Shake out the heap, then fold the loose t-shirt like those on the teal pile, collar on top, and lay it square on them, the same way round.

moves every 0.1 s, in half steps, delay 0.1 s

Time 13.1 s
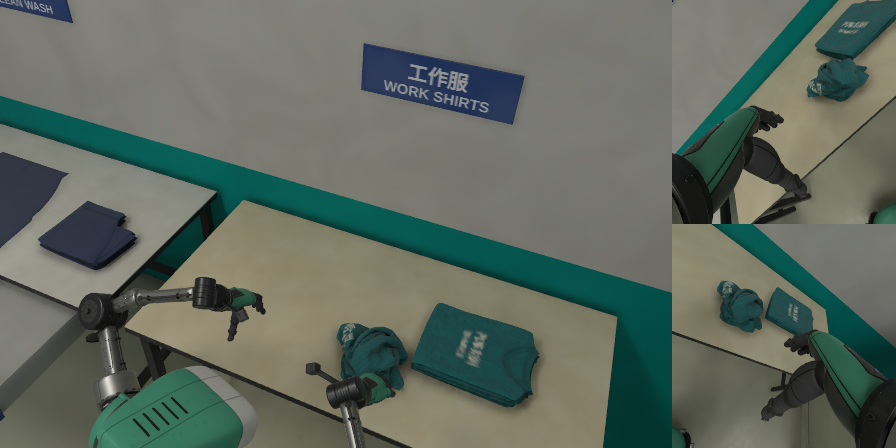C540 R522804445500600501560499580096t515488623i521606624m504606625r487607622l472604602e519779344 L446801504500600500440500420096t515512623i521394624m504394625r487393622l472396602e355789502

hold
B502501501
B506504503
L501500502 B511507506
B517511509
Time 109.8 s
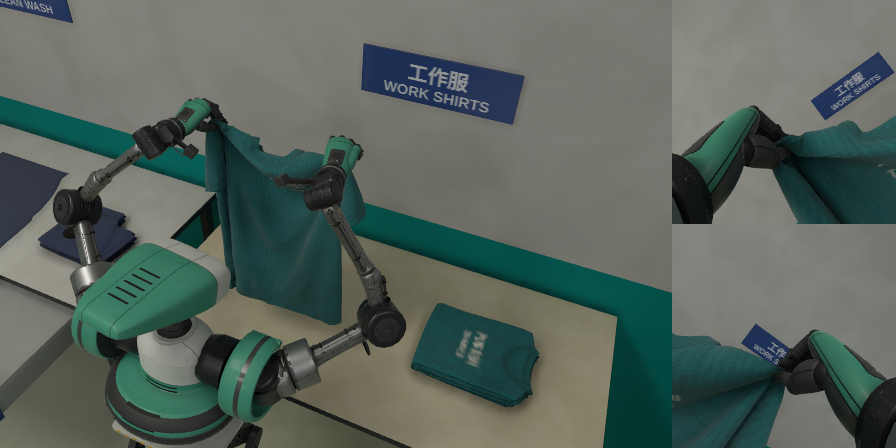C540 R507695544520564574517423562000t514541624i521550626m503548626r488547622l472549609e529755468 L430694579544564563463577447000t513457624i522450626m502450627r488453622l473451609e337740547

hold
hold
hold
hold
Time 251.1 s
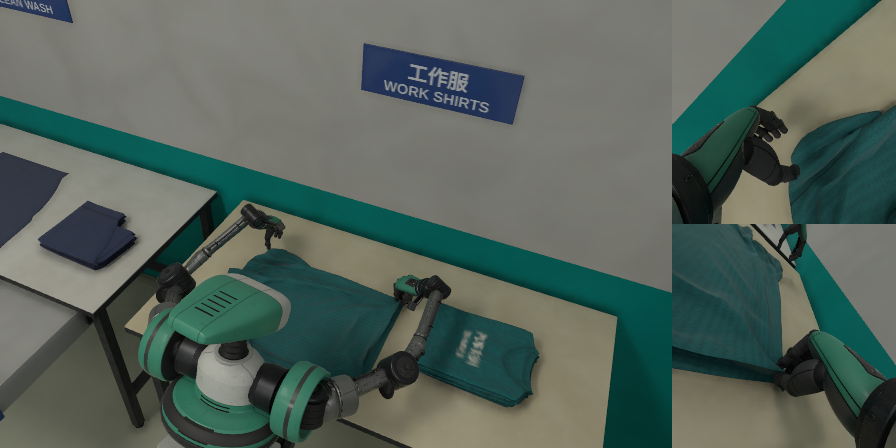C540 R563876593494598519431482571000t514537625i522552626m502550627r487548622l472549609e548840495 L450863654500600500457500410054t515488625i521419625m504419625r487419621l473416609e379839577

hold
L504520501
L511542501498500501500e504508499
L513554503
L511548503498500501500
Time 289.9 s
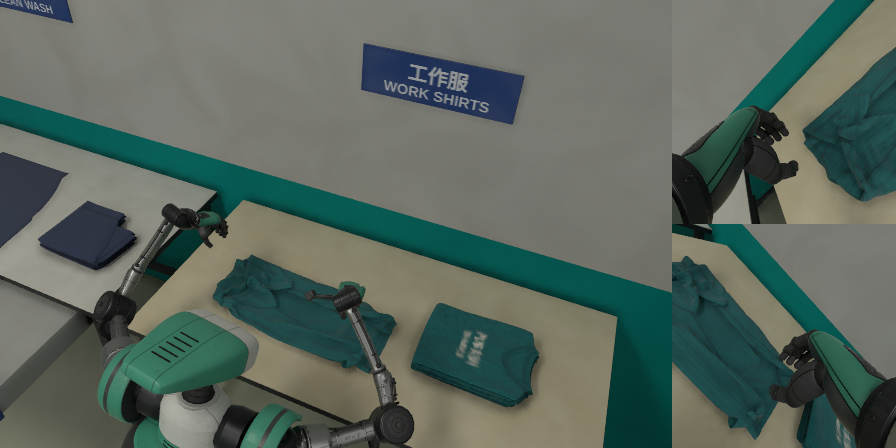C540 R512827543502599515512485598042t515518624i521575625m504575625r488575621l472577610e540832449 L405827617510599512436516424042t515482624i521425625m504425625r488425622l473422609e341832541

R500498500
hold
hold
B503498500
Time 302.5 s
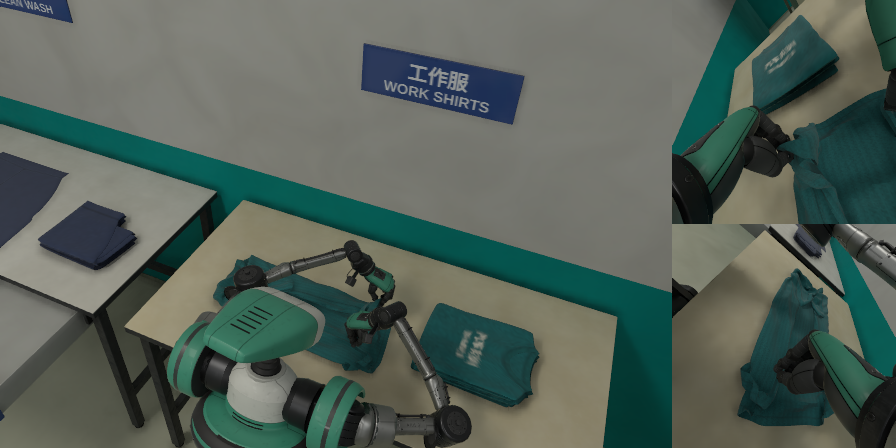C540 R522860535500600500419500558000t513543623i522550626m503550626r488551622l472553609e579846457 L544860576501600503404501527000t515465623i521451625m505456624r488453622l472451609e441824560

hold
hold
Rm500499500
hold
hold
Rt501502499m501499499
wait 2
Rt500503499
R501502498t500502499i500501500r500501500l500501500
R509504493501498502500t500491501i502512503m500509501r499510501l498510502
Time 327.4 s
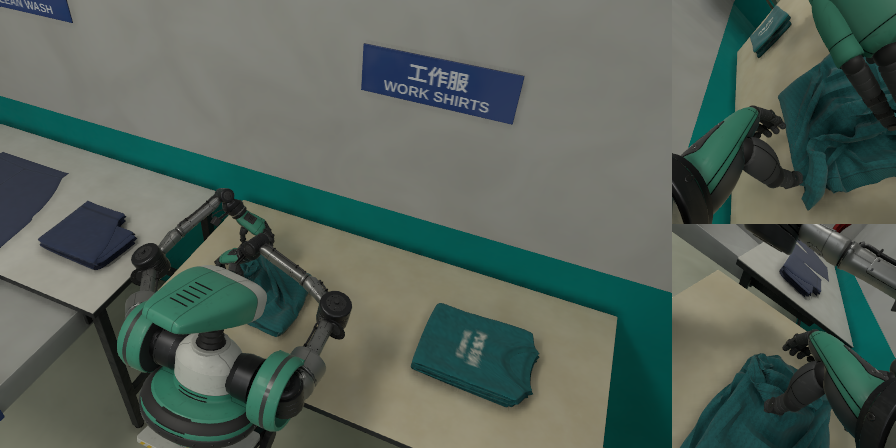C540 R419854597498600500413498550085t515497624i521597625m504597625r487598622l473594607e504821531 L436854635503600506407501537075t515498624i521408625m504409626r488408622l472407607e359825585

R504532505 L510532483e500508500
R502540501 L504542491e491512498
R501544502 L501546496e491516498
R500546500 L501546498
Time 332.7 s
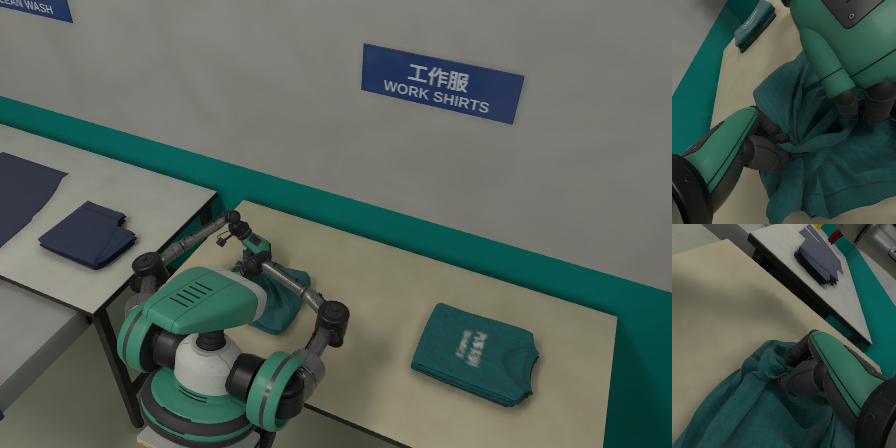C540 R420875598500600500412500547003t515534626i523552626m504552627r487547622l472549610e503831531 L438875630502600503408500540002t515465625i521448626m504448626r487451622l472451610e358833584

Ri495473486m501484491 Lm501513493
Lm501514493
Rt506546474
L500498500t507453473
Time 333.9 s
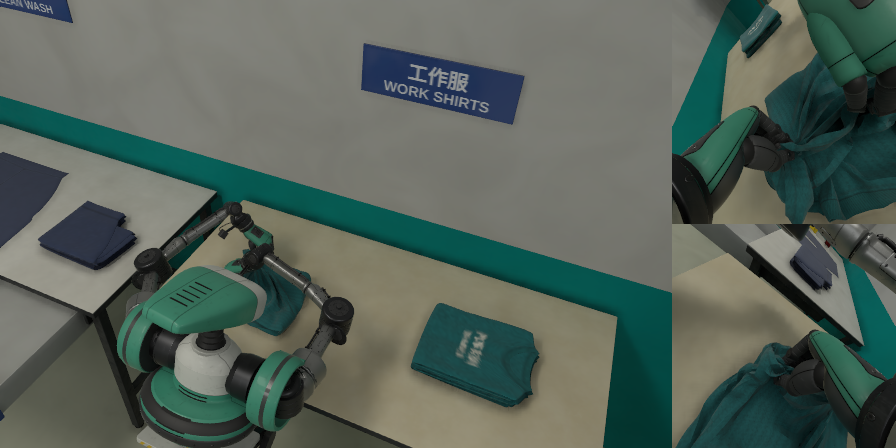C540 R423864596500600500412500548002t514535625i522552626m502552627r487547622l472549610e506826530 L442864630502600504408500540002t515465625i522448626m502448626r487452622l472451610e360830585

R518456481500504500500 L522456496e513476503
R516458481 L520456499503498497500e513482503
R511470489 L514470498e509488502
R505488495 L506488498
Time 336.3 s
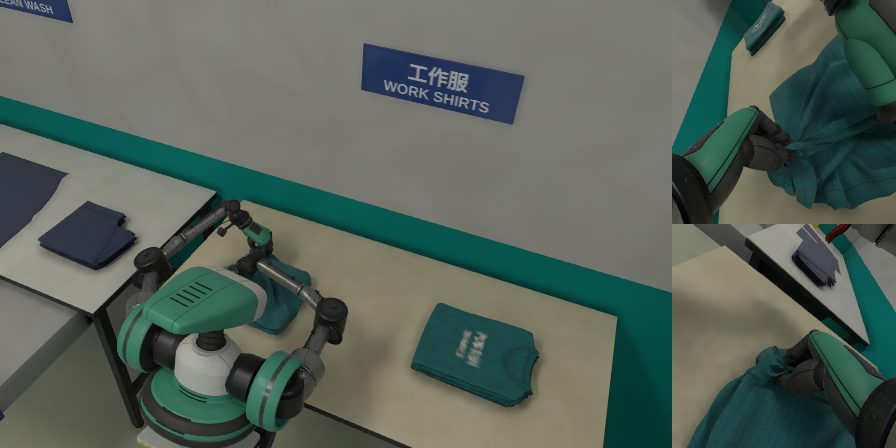C540 R416873597500600500413500549002t514535625i522552626m502552627r487547622l472549610e501829532 L440864634504600506408501538002t515465625i522448626m502448626r487452622l472451610e360829585

R499500498500502500500 L500498500
hold
hold
hold
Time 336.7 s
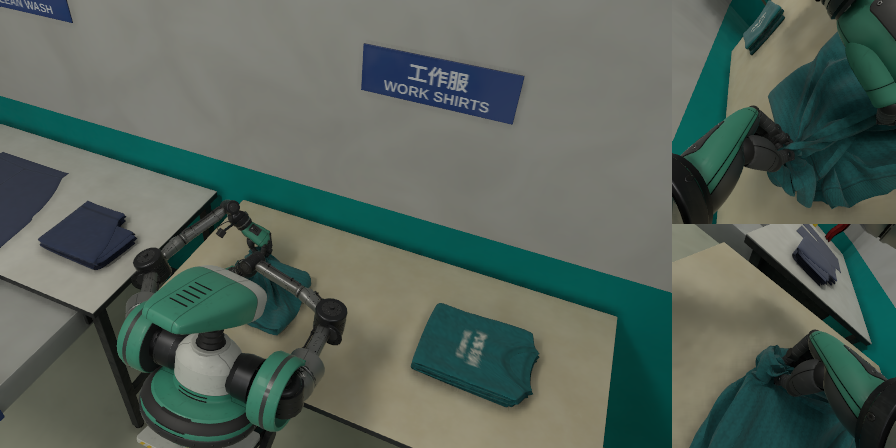C540 R416874597500600500413500550002t514535625i522552626m502552627r487547622l472549610e501829532 L440865634504600506408501538002t515465625i522448626m502448626r487452622l472451610e360829585

R498500501t507544476i496475487m503485491r500501500l500501500
R496500501t504524490i498492496m501500497r500509501l498509502
R494500502t501493499i499517500m501517499r499527502l498527502
R495500504t501475500i499526500m501526500r499532500l500529500
R495500504t501470500i499524499m502522499r501524498l503525497
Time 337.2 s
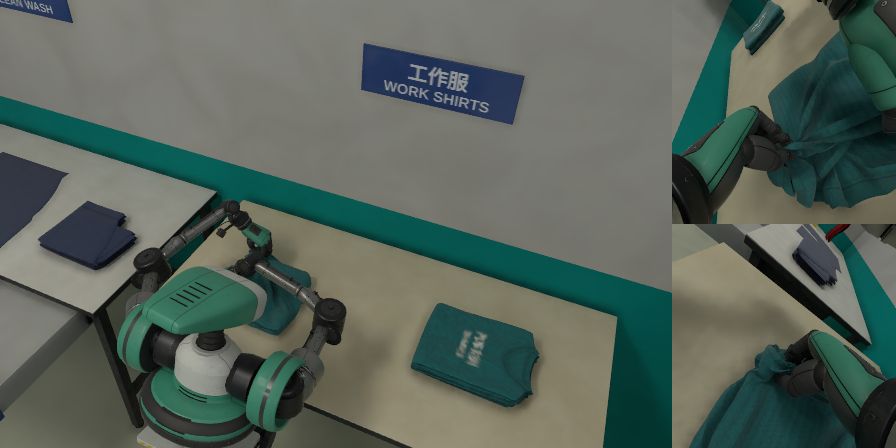C540 R415875597500600500413500550012t514535624i521561626m503562626r487565624l469567612e500829532 L440865634504600506408501538002t515465625i522448626m502448626r487452622l472451610e360829585

R494500502t501473498i500518498m502516498
R494500502t501491499i500507499m501507499r501505499l501506499
R494500502t500501500
R494498502t500503501i500499500m500499500r500499500l500499500
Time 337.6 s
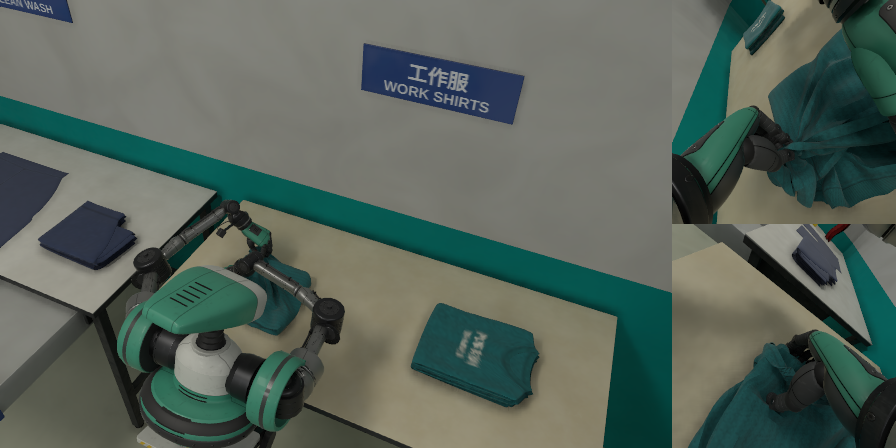C540 R414875598500600500413500550061t515506624i521583625m504582625r488583622l472585609e499830533 L440865634504600506408501538002t515465625i522448626m502448626r487452622l472451610e360829585

R494498502t500511500i500494500m500497500r500494500l500493500
R497498503t501519498i500489499m500494499r500493500
R497500503t501518498i500489499m500493499r500494500l500494500
R494500502t500510498i500492499m500493499r500493500l500493500
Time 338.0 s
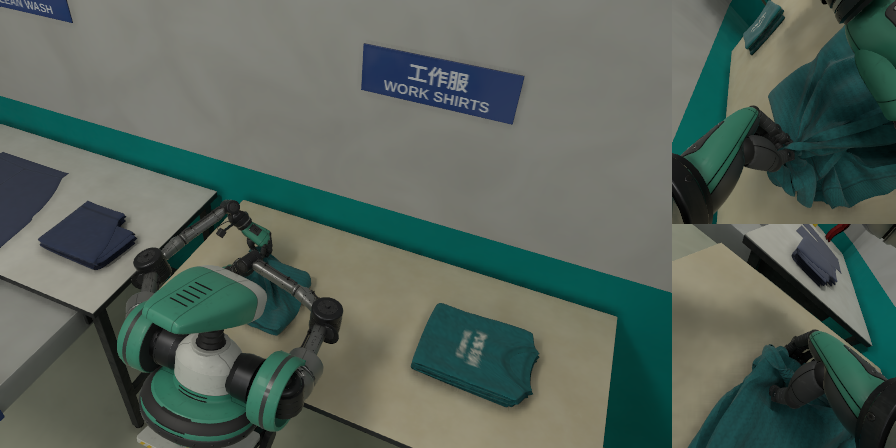C540 R413875599500600500413500550040t516521624i521575625m504578625r488577622l472579609e498829533 L440865634504600506408501538002t515465625i522448626m502448626r487452622l472451610e360829585

R494500502t500502500m500494500r500492500l500492500
R494498502t500498501r500492500l500493500
R494496502t500497501i500499501m500497501l500495500
R498488499r500496500l500496500
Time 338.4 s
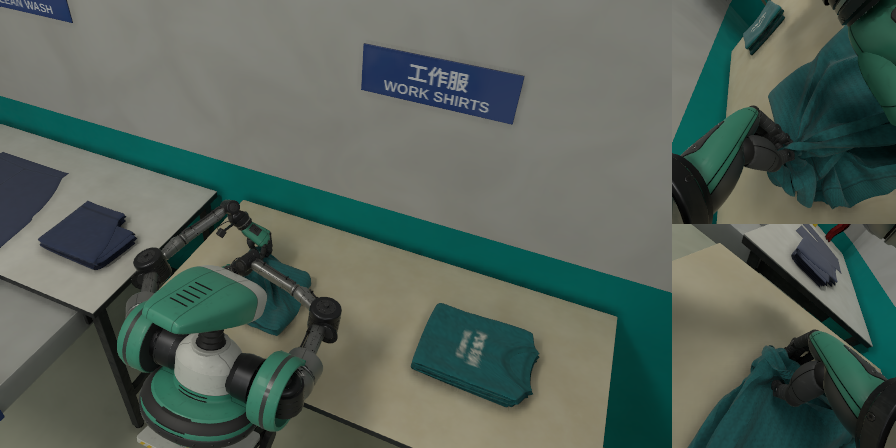C540 R412875599500600500413500550031t515525623i521569624m504571624r488568622l472570609e497830534 L440865634504600506408501538002t515465625i522448626m502448626r487452622l472451610e360829585

R503480497t500499500m500498500r500497500
R505476496i500499500m500498500r500497500l500497500e510482497
R507474496
R512468492t500499500
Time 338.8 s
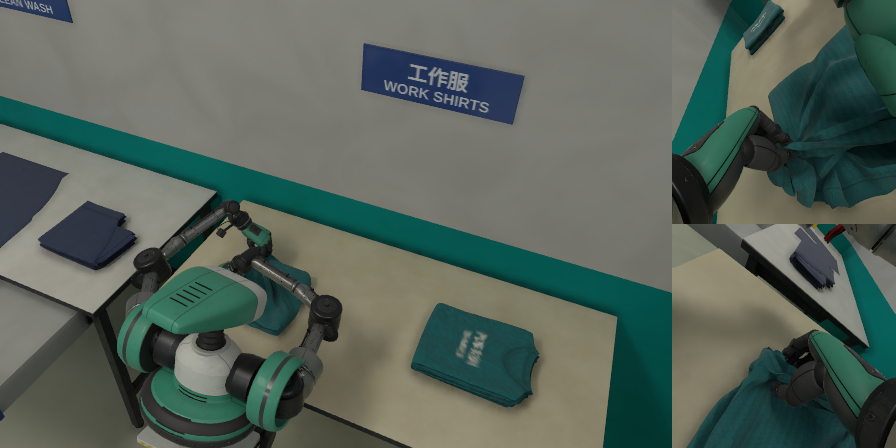C540 R412871599500600500413500550031t515523624i521569625m504569625r488564622l472566609e497827534 L440865634504600506408501538002t515465625i522448626m502448626r487452622l472451610e360829585

R520462488t500494501i500507500m500507500r500511500l500512500
R523460487t500489501i500513500m500513500r500515500l500516500
R521460486t500489500i500513500m500513500l500514500
R512474492t500493500r500511500l501508500
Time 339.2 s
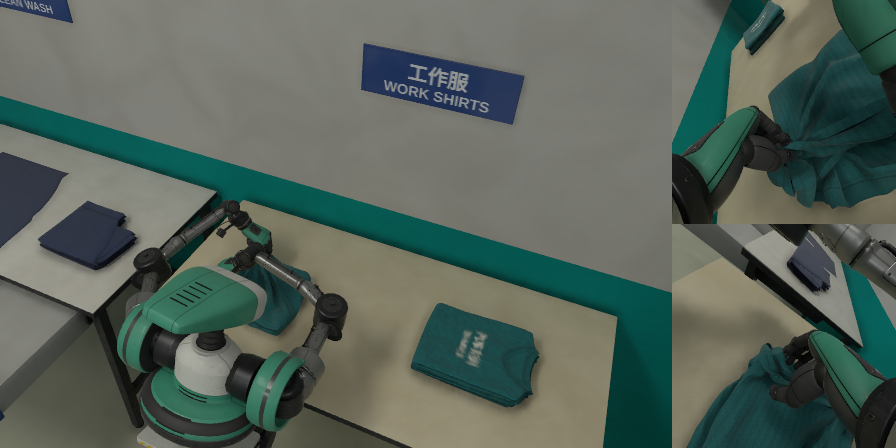C540 R417863596500600500413500550047t515516624i521578625m504578625r488575622l472579610e501824532 L440865634504600506408501538002t515465625i522448626m502448626r487452622l472451610e360830585

Rl500505500
Rr500504500
R500500500
hold
hold
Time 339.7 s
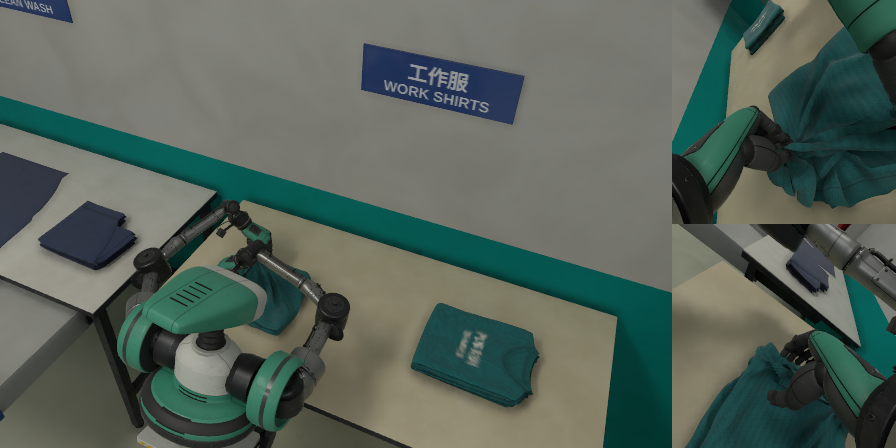C540 R418861596500600500413500550057t515511624i521583625m504583625r488583622l472585610e503823532 L440865634504600506408501538002t515465625i522448626m502448626r487452622l472451610e360830585

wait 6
R490508503504500499500t500497500i500503500m500503500r500503500l500503500
R479516508507500496500
R474518509509500495500t500498500
R474518509509500495500
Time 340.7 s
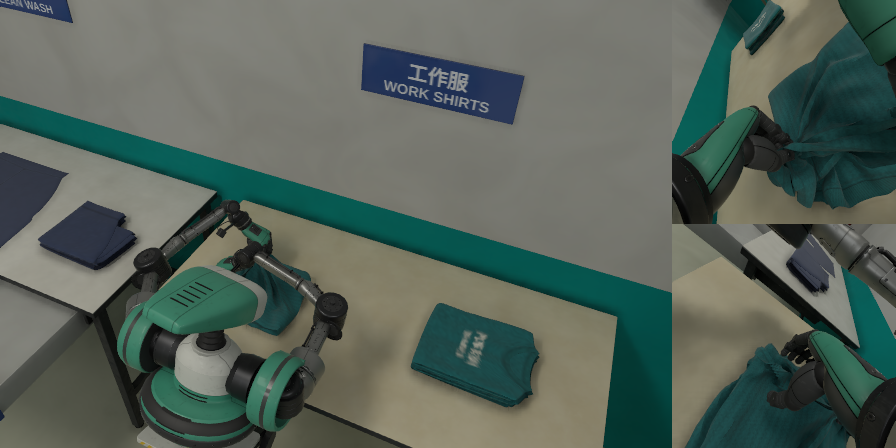C540 R415863597502600503413500550062t515508624i521585625m504585625r488586622l472588610e501823532 L440865634503600506408501538002t515465625i522448626m502448626r487452622l472451610e360830585

R475520509509500495500
R477520506508500498500
R485520504506500498500e490500503
R494520502
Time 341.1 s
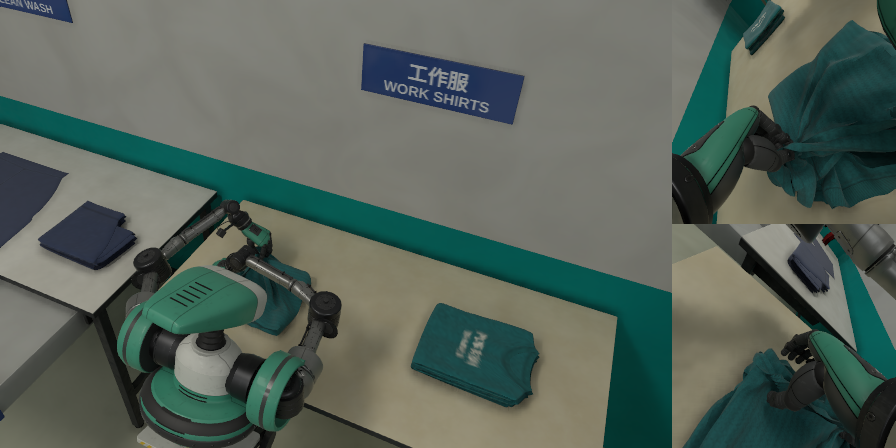C540 R410867599504600509413499550062t515508624i521585625m504586625r488586622l472588610e497824534 L440865634504600506408501538002t515465625i522448626m502448626r487452622l472451610e360830585

R500518500
R502522499
R500522500
R500520500
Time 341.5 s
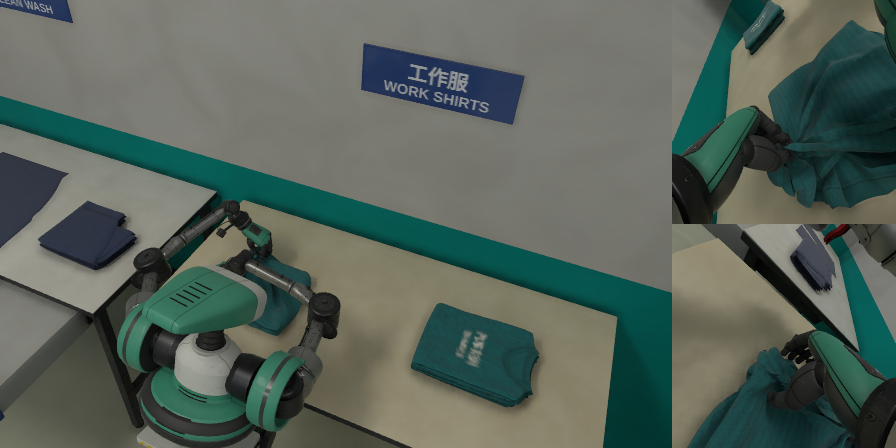C540 R410872599505599509413500550062t515508624i521585625m504586625r488586622l472588610e496825534 L440865634504600506408501538002t515465625i522448626m502448626r487452622l472451610e360829585

hold
hold
R499500498
hold
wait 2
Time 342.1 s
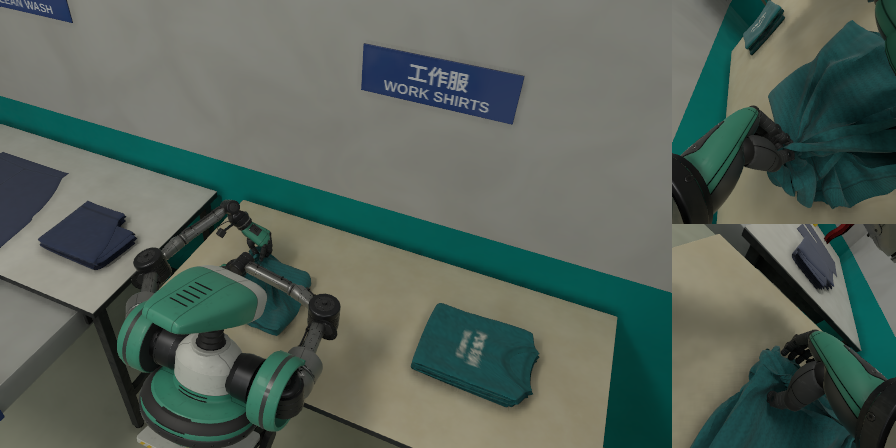C540 R410874599505599509413499550062t515508624i521585625m504586625r488586622l472588610e496827534 L440865634504600506408501538002t515465625i522448626m502448626r487452622l472451610e360829585

Rt500505500i500494500m500495500r500495500l500497500
hold
Rt500505500i500495500m500495500r500495500l500497499
Rt500504500i500495500m500495500r500495500l500497499
Rt500504500i500495500m500495500r500495500l500496500
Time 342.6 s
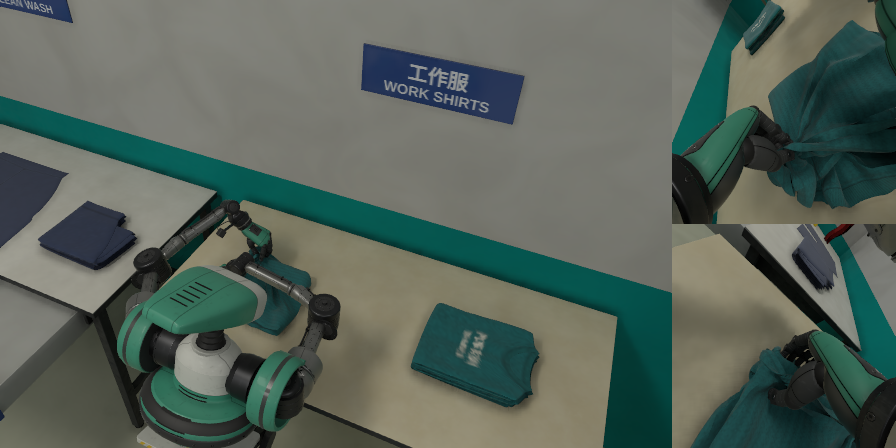C540 R410874599505599509413500550052t515513624i521580625m504580625r488581622l472584609e496827534 L440865634504600506408501538002t515465625i522448626m502448626r487452622l472451610e360829585

Rt500504500i500495500m500495500r500495500l500495500
Rt500504500i500495500m500495500r500495500l500494500
Rt500504500i500496500m500495500r500494500
Rt500504500i500496500m500495500r500494500l500495500
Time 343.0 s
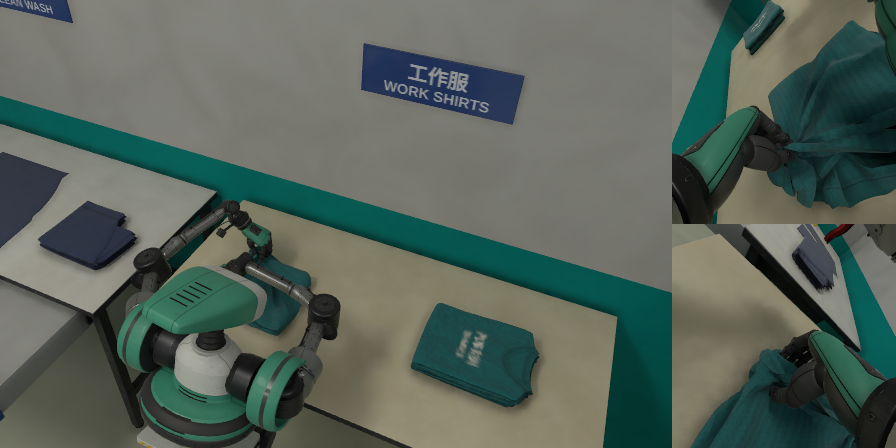C540 R410874599505599509413500550042t515517624i521573625m504574625r488574622l472577609e497827534 L440865634504600506408501538002t515465625i522448626m502448626r487452622l472451610e360829585

Rt500504500i500496500m500495500r500494500l500494500
Rt500505500i500496500m500495500r500494500
Rt500505500i500496500m500495500r500494500l500495500
Rt500505500i500496500m500495500r500494500l500495500
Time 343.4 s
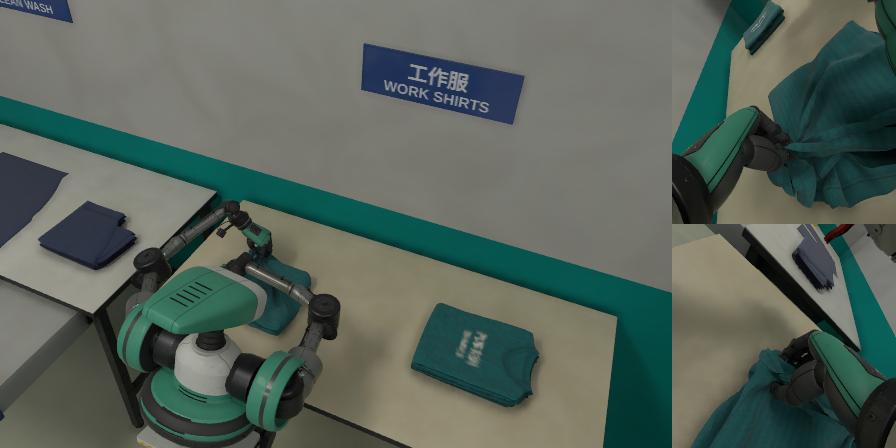C540 R410874599505599509413499550032t515521625i521568625m504567625r488566622l472571609e497827534 L440865634504600506408501538002t515465625i522448626m502448626r487452622l472451610e360829585

Rt500506500i500495500m500495500r500494500l500495500
Rt500506500i500495500m500495500r500494500l500495500
Rt500506500i500495500m500495500r500494500l500495500
Rt500507500i500495500m500495500r500494500l500495500
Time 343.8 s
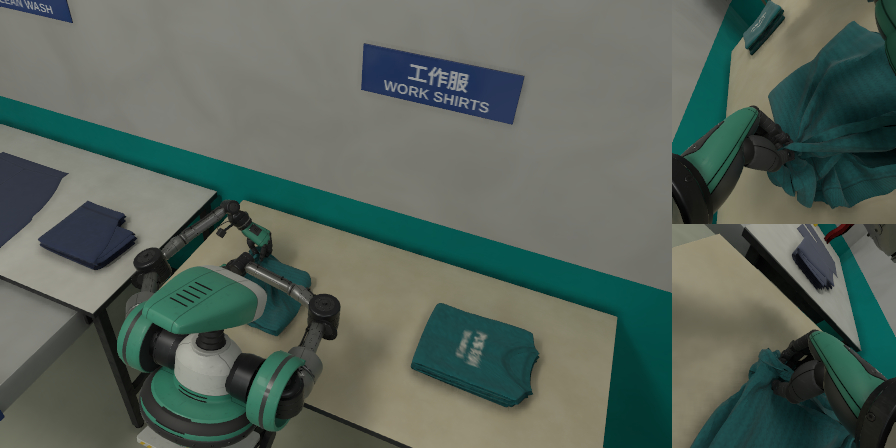C540 R410874599505599509413500550021t515527625i521563625m504561625r488559622l472565609e497827534 L440865634504600506408501538002t515465625i522448626m502448626r487452622l472451610e360829585

Rt500507500i500495500m500495500r500494500l500495500
Rt501507499i500495500m500495500r500494499l500495500
Rt501508499i500494500m500495500r500494499l500495500
Rt500508500i500494500m500494500r500495500l501495500
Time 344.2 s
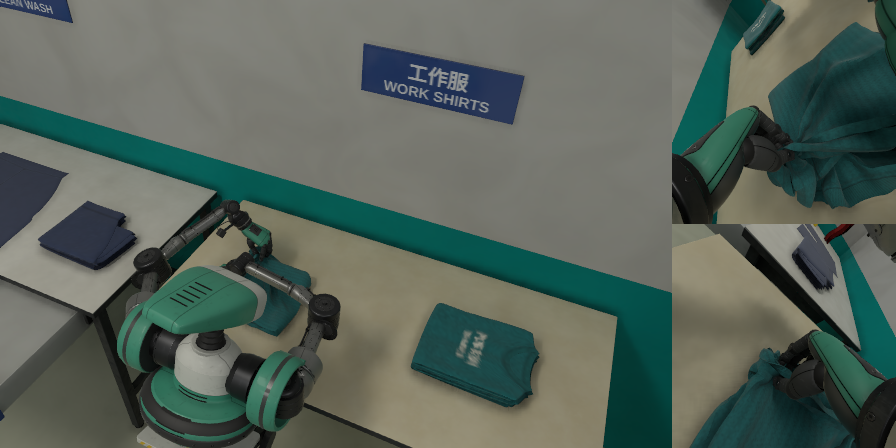C540 R410874599505599509413500550009t515532625i521558626m504555626r488551622l472558609e497827534 L440865634504600506408501538002t515465625i522448626m502448626r487452622l472451610e360829585

Ri500493499m500494499l501495500
Ri500492498m500494499r500498500l500495500
Rt500504498i500492498m500494499l500495500
Rt501508498i500495499m500498499l500496500
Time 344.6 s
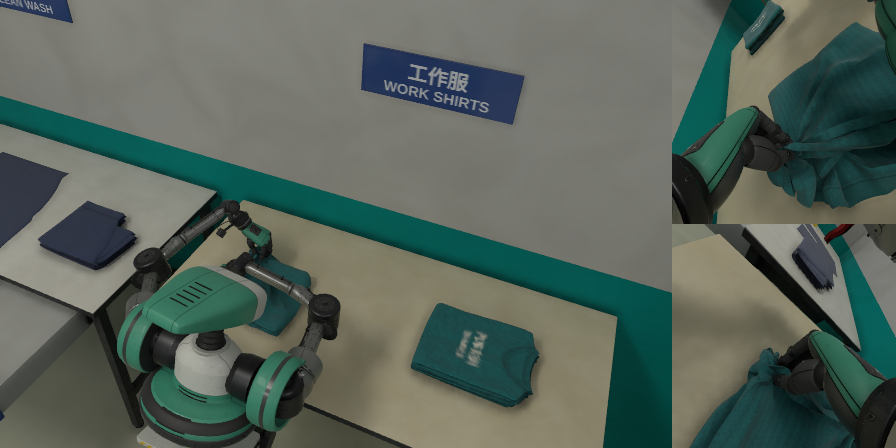C540 R410874599505599509413499550004t514534626i521553626m504551626r488548622l472552609e496827534 L440865634504600506408501538002t515465625i522448626m502448626r487452622l472451610e360829585

Rt502525492i499489496m501495497
Rt505541482i498482491m501491494
Rt507549472i497476487m501487492
hold
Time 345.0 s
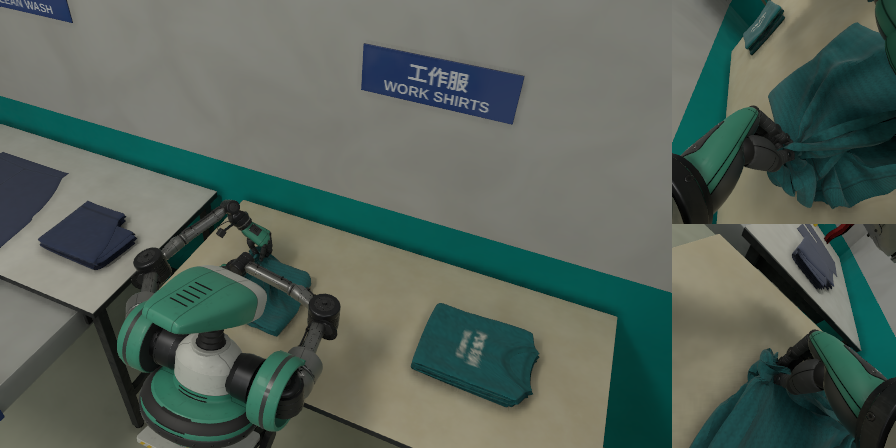C540 R410874599505599509413499550001t514536626i521553626m503552626r487548622l472549609e496827534 L440865634504600506408501538002t515465625i522448626m502448626r487452622l472451610e360829585

Rt507547473m501485492
hold
hold
Ri497474487
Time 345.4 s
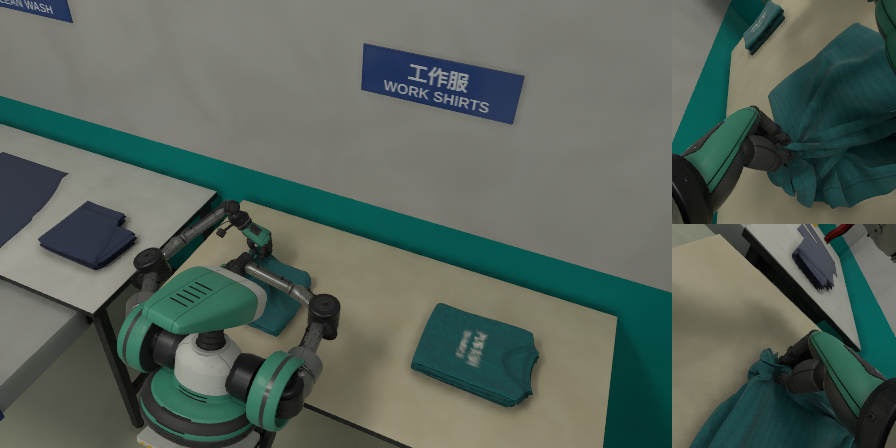C540 R410874599505599509413499550001t515538625i522554626m501552626r487547622l472549609e497827534 L440865634504600506408501538002t515465625i522448626m502448626r487452622l472451610e360829585

Rt507547473i497473487
hold
hold
Ri497472486
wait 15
R502486499 L502494499
R506472498 L506488498
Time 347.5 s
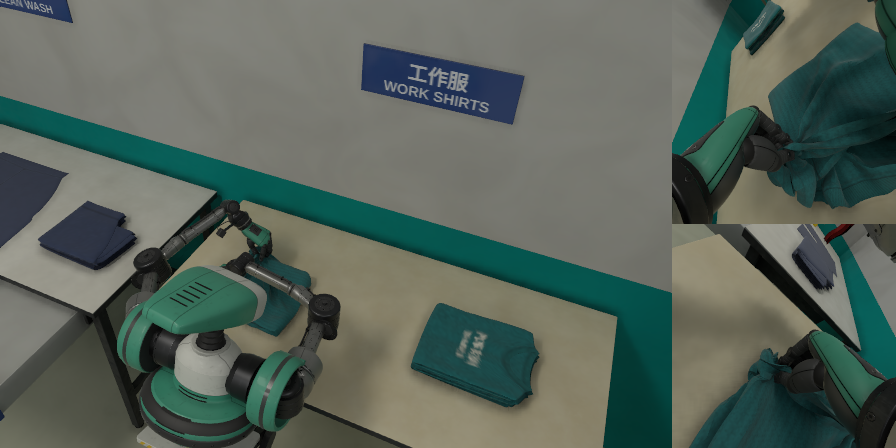C540 R410874599505599509413500550000t515538625i522554627m501552626r487547622l472549609e497827534 L440865634503600506408501538002t515465625i522448626m502448626r487452622l472451610e360829585

R507466496 L508484498
R509464493 L510482497
R518458489498500501500 L515476496
R529452486494500502500e528478488 L523468494
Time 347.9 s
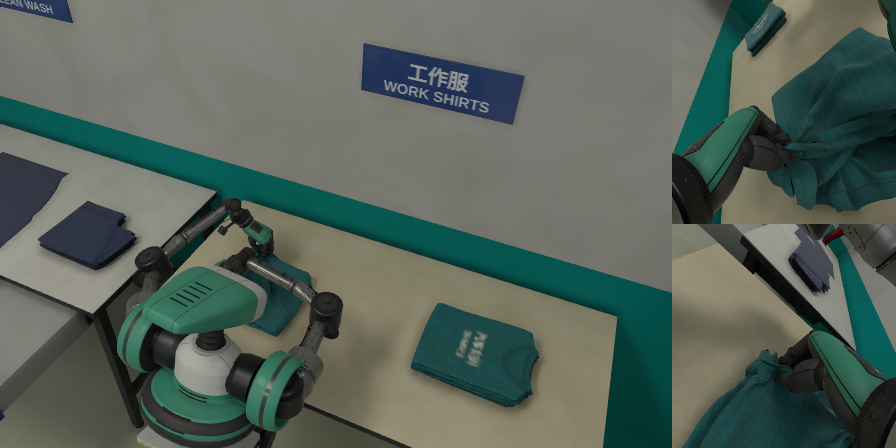C540 R412866598505599509413499550000t515538625i522554627m501552626r487547622l472549609e498824534 L441861634504600506408501538002t515465625i522448626m502448626r487452622l472451610e361828585

R538448481494500502500e532476487 L528464490
R538446481495500504500e533480485 L528464490
R536448480492498502500e527484486 L528464490
R535452482492498502500e527484484 L526466491
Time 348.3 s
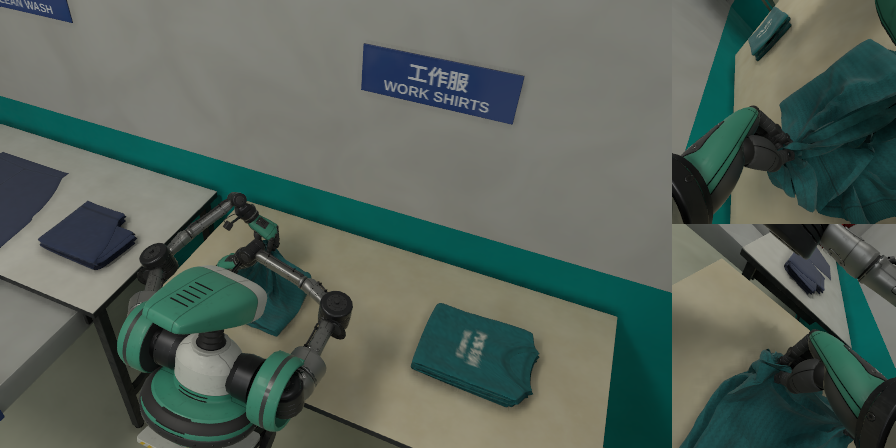C540 R419856594502600506413499550000t515538625i522554627m501552626r487547622l472549609e505820531 L447854632503600506408501538002t515465625i522448626m502448626r487452622l472451610e365826586

R522470488 L517478493
hold
hold
Rm504484492
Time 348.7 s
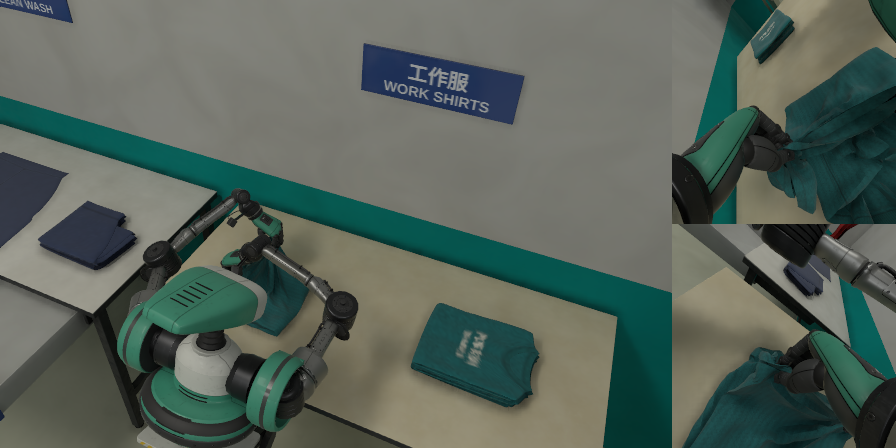C540 R423850592501600503413500549000t515538625i522554627m501552626r487547622l472549609e508818529 L450850631503600506408501538002t515465625i522448626m502448626r487452622l472451610e368823586

hold
hold
hold
hold
R520482497500502500500 L514484498502500499500
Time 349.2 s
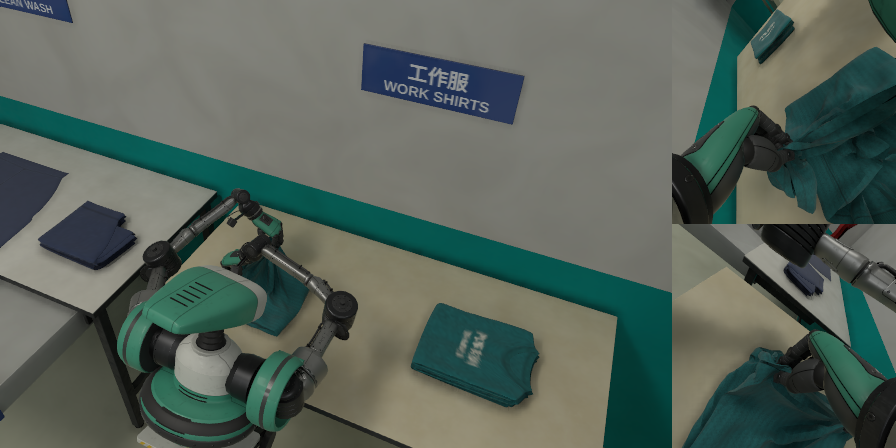C540 R423851592502600503413500549001t516538626i522554627m505553627r487547622l472549609e508818529 L450850631503600506408501538002t515465625i522448626m502448626r487452622l472451610e368823586

R540462493 L531468498504498499500
R551452490 L540458495506498498500
R549454491 L540460493506498498500e527476499
R547456491 L536460496507498496500e522474498
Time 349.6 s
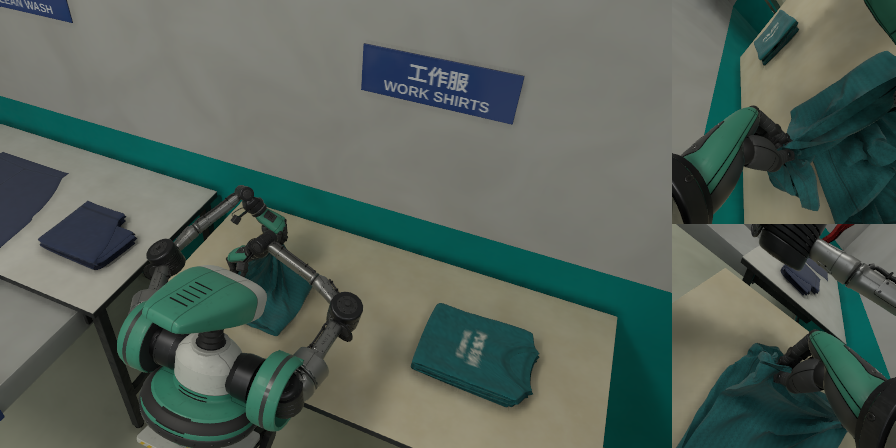C540 R430844591501600503413500550001t516538626i522554627m505553627r487547622l472549609e512816526 L455845631504600508407501538002t515465625i522448626m502448626r487452622l472451610e372821586

R548456493499502498500 L534460497507498496500
R547456491 L536460496505498496500
R547456491 L538462496505496496500
R552460494500502500500 L539464500507496496500
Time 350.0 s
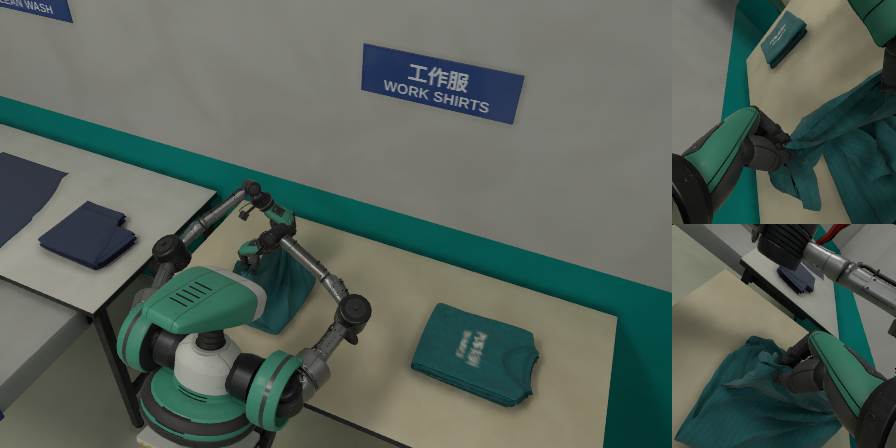C540 R440835589502600503414500551001t516538626i522554627m505553627r487547622l472549609e517813522 L463837630506599512407501536002t515465625i522448626m502448626r487452622l472451610e378816585

R555464497 L536470505509498495500
R556468499 L537472506509500495500
R554468500e518486481 L537472506509498495500
R554468500500502500500 L539470506509498495500
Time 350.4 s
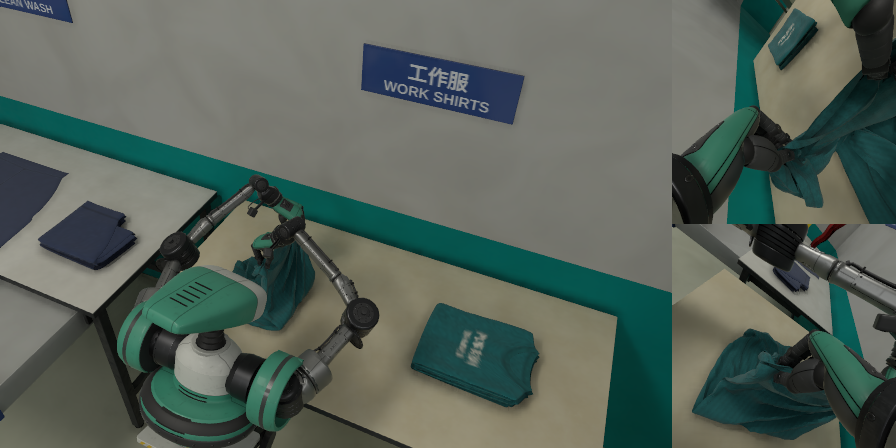C540 R451827589502600503414500552001t516538626i522554627m505553627r487548622l472549609e522812518 L471831631509598518406502535002t515465625i522448626m502448626r487452622l472451610e385812584

R551470498 L535472505509498495500
R532480497 L521482502m503515492
R512492497 L507494502504500499500
R500498500
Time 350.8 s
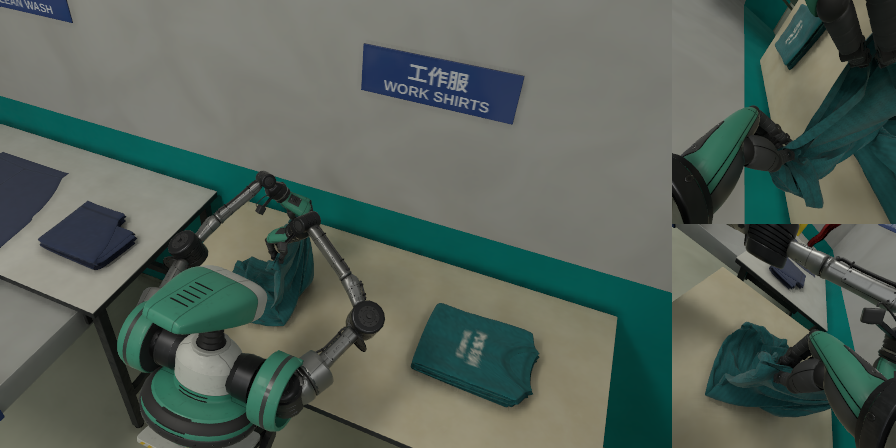C540 R461822588501600504415499552001t515538626i522554627m505553627r487548622l472549609e525810514 L478826632511597523406503534002t515464625i522448626m502447626r487452622l472451610e392808582

L498500501
hold
B500499500
B500494500
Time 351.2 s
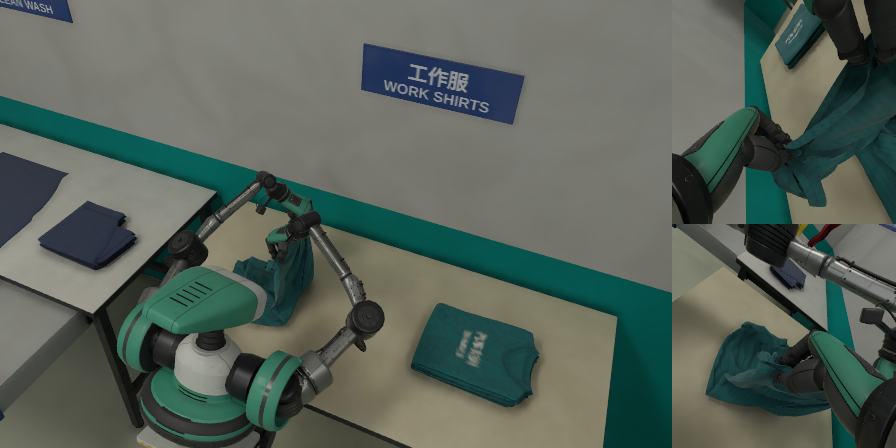C540 R461822588501600503415499552001t515538626i522554627m505553627r487548622l472549609e525810514 L478826632511597523406503534002t515464625i522448626m503447626r487452622l472451610e392809582

B500487500
B500479500
B500472500
B500464500
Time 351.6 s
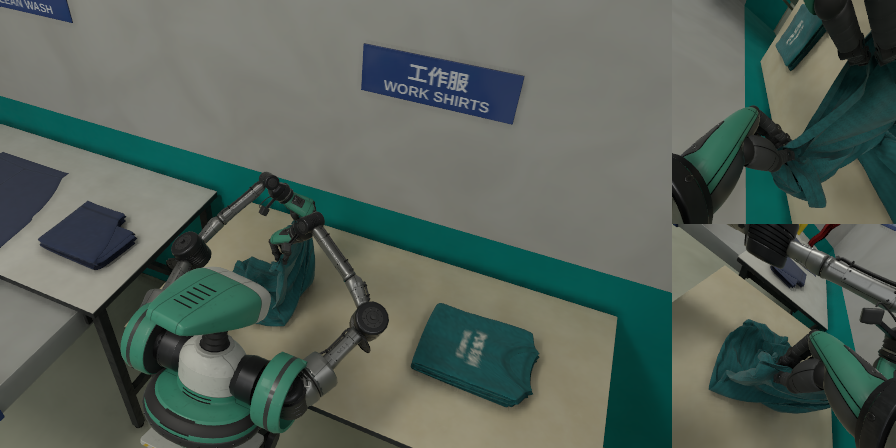C540 R465822586502600503415500552001t515538626i522554627m505553627r487548622l472549609e529810512 L482826630512597523406503534002t515464625i522448626m503447626r487452622l472451610e396809580

B500458500
B500452500
B500447500
B500441500
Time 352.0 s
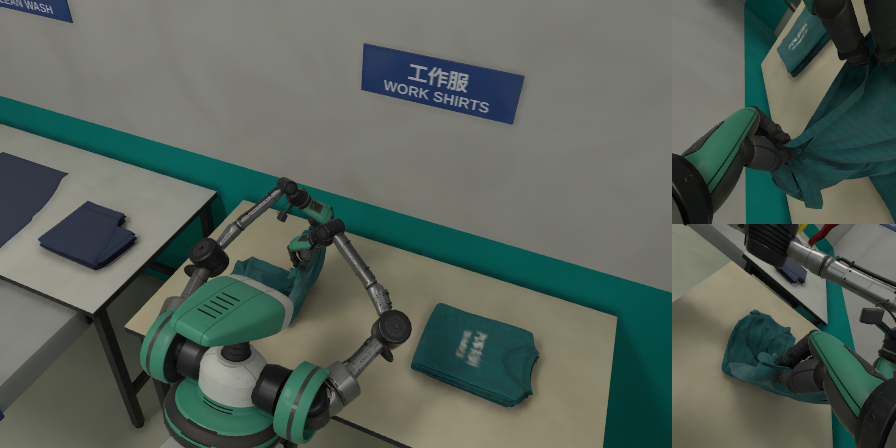C540 R481822579502600503415500552001t515538626i522554627m505553627r487548622l472549609e545810505 L498826622512597523406503534002t515464625i522448626m503447626r487452622l472451610e412809572

B500437500
B500434500
B500431500
B500429500
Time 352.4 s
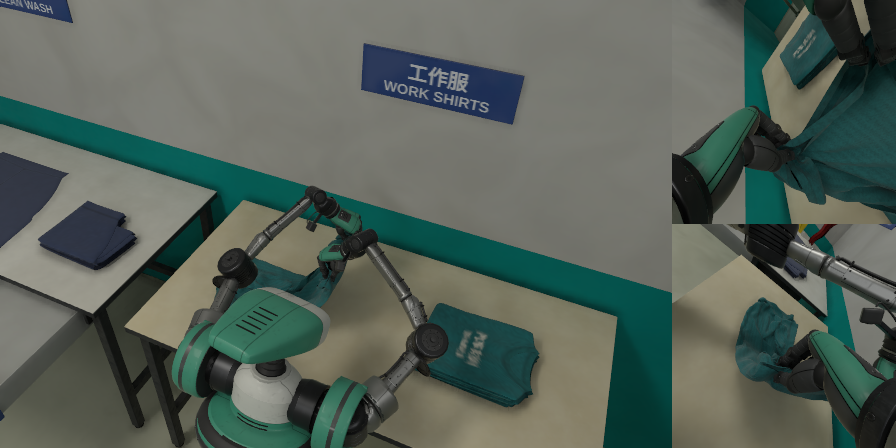C540 R505822567501600503415500552001t516538626i522554627m505553627r487548622l472549609e568810494 L522826611511597523406503534002t515464625i522448626m503447626r487452622l472451610e435809561

B500428500
B500428500
B500429500
B500430500
